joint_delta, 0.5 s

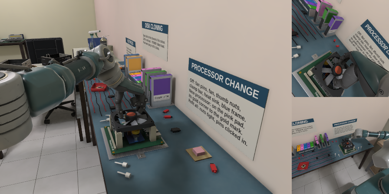R joints 89 57 -90 113 62 -63 46, 559 -148 105, 1 -2 -100, 96 28 1, 56, tips 15 11 124, 24 82 125, 6 81 125, -10 40 65, -22 40 57. Torso joints 607. Base. Camera 371 -772 429, 34 86 -38, 93 -37 -1

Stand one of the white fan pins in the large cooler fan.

R506580540470684537307498t500502500i500500500m500500500r500500500l501500502 B500500500
